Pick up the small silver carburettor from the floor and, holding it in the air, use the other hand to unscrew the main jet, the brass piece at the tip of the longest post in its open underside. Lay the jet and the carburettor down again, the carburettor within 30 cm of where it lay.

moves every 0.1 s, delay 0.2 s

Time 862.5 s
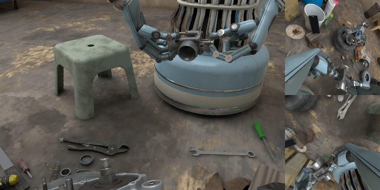C532 R523556411598499482505598517027t516571626i525615628m506614627r489607622l472610606e445452429 L548553400409517539511421561000t516429628i518399628m507429573r491438559l478438552e644472377

Lm500500502r500498505l501500502
L501499499t500502501i500496500m500500502l501500502
L508498497t500505500m500500502r499499504
L513497495t500503500l501500502
L510498496t499507500m500501502r500500502l501500502
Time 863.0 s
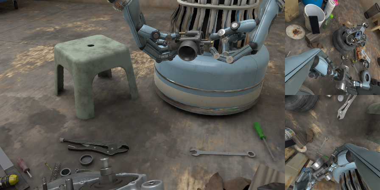C532 R523556411598498482505598517027t516571626i525615628m506614627r489607622l472610606e445452429 L548553399409517539511421561000t516428627i517393628m507429578r491437569l479439559e644472377

Lt499500500r500500501l501500502
Lt500499500m500501502l501500502
Lt500501499
Lt501494498
Lt500497499i500499501
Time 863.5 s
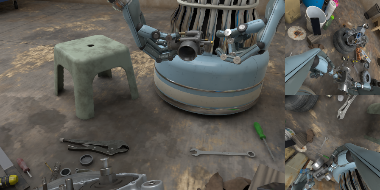C532 R523556411598498482505598517027t516571626i525615628m506614627r489607622l472610606e445452429 L552552398409517539511421561008t517434628i517390627m507429580r491437572l480440562e647469378

Lt499506501i500489502m500498509
Lt499518503i502475503m499479533
Lt499535501i504464500m498446546
Lt499537498i505471498m499425534
Li503483497m501439511
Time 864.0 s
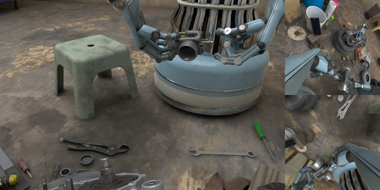C532 R523556411598498482505598517027t516571626i525615628m506614627r489607622l472610606e445452429 L552552398409517538511421561033t517444630i518371631m505419606r491437572l480440562e647469378

Lt500514497i505491498m502468498
Lm502488497
Lt500503499
Li501500500
L501500500498500500500t500495501i501507500m500508500
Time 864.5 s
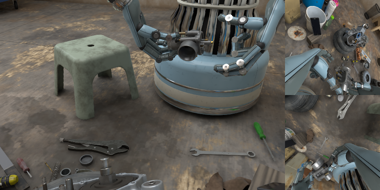C532 R523556411598498482505598517027t516571626i525615628m506614627r489607622l472610606e445452429 L552552398409517539511421561108t516477627i524345628m507346627r491437572l480440562e647469378

L500500500493501503500t500487500i500512499m500512500
L500500500487503506500t500488500i500511499m500512500
L500499501484503507500t500491500i500512500m500512501
L500499501484503507500t500490500i500513500m500512500
L500500501484503507500t500492501i500513500m500512500e501515509
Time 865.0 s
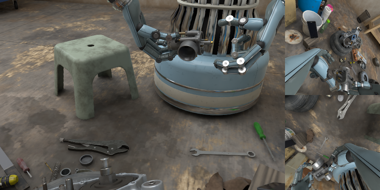C532 R523556411598498482505598517027t516571626i525615628m506614627r489607622l472610606e445452429 L552552398409517539515429568094t516467627i525356627m507356627r491437572l480440562e649472381

L500500501484503507500i500512500m500512500
L500500501485502507500t500497498i500513500m500512500
L500500501485502507500t500496498i500512500m500512500
Rt502513497i499483495m500489495 L500500500484503507500t500492500i500512500m500512500
L500499500484503507500t500488500i500512500m500512500
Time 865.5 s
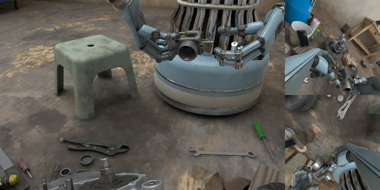C532 R523556411598498482505598517027t516571626i525615628m506614627r489607622l472610606e445452429 L552552398409518538528458586063t516458628i525379627m507378627r491437572l480440562e650481386

L500499501485503507500t500488500i500505500m500510500
L499500501485503507500t500488499i500505500m500505500e492513505
L500500500484502506500t500488499m500503500
L500500501484502506500t500488499
L500500501485503507500t500490500
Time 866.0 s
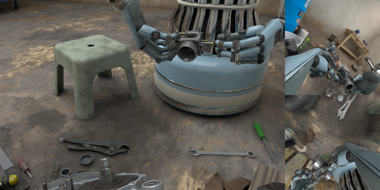C532 R523556411598498482505598517027t517571626i526615627m506614626r489607622l472610606e445452429 L551552398409517539537490592032t516441627i526392627m507393627r491437572l480440562e648488390

L499500500485503507500t500495501
L499500500484503507500t500497500
L500500501484503507500t500499501i500501500m500501500r500500499e487512503
L500500501485503507500t500498500i500502500m500502500r500500496l500500497
L499500501485503507500t500500499i500500501m500499500r500500499l500499500
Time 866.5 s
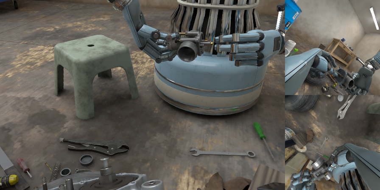C532 R523556411598498482505598517027t517571626i526615627m506614626r489607622l472610606e445452429 L551552399409518538542522588019t516429627i526394627m507394627r491437572l480440562e643495394

L500500501485503506500i500499500m500499500r500500501l501500501
L500499500484503506500t499503499i500499500l501500502
L499499500484503507500t500501500
L499500500485503507500
L499500500485503507500t500499500
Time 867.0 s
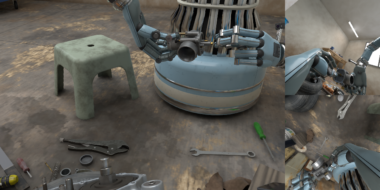C532 R523556411598498482505598517027t517571626i526615627m506614626r489607622l472610606e445452429 L551552399409518539542552574019t516429626i526394627m507394627r491437572l480440563e636501396

L500500500484503507500
L500500500484503507500
L498500501486502506500e482508501
L494500503492501503500
L491501504
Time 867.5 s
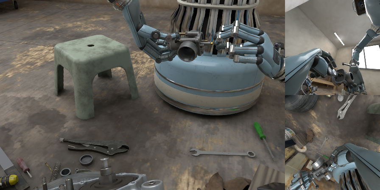C532 R523556411598498482505598517027t517571626i526615627m506614626r489607622l472610606e445452429 L551552399409517539537576553018t516428627i526394627m507394627r491437572l480439563e628507399

L494501503
hold
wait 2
L500500499500501501500
L499501499501502502500
Rt500513497m500489496 L499501499
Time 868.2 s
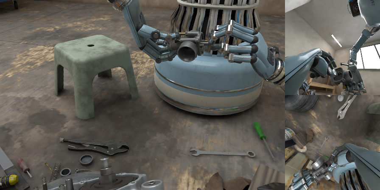C532 R523556411598498482505598517027t517571626i526615627m506614626r489607622l472610606e445452429 L548553400409518538536579549018t516428627i526394627m507394627r491437572l480439563e624509399

Lt500495500i500505500m500505500
Lt500493500
Li500505500m500505500
Lt500500499i500505500m500505500
Lt500498499i500505500m500505500
